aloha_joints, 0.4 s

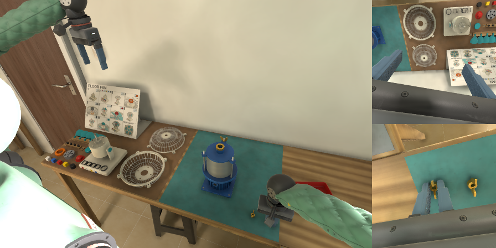R joints 95 66 -122 124 -105 66 -132, 581 -351 794, 0 0 -100, -21 98 0, 14. L joints 138 69 -102 124 123 -107 54, 516 348 1335, 0 0 -100, 8 100 0, 110. Torso joints 666. Base. Camera 108 -363 1571, 64 49 -59, 56 -82 -8
[2.406, 1.199, -1.785, 2.161, 2.139, -1.861, 0.939, 1.00, 1.654, 1.157, -2.129, 2.159, -1.828, 1.151, -2.304, 0.13, 0.666, 0.000, 0.000, 0.000]

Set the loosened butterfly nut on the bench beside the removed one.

[2.406, 1.199, -1.786, 2.160, 2.139, -1.861, 0.938, 1.00, 1.655, 1.157, -2.130, 2.159, -1.826, 1.152, -2.306, 0.25, 0.666, 0.000, 0.000, 0.000]
